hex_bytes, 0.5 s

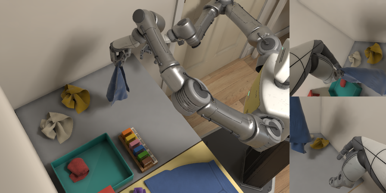R 98 1336 1038, -28 87 -41, -95 -20 22, 36, tips 13 14 134, 16 86 136, 7 47 79, -11 43 70. L -44 1137 852, -10 94 -32, 99 13 7, 0, tips 17 -42 133, 18 -57 134, 7 -48 68, -11 -47 60. Base. Camera 1504, 5 85 52, 100 -6 0

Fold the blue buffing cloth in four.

90B79780773CA239B398380580380180080B80180080080080080080079C8BF82575863D740FEA800800800800800800800800800800800800800800800
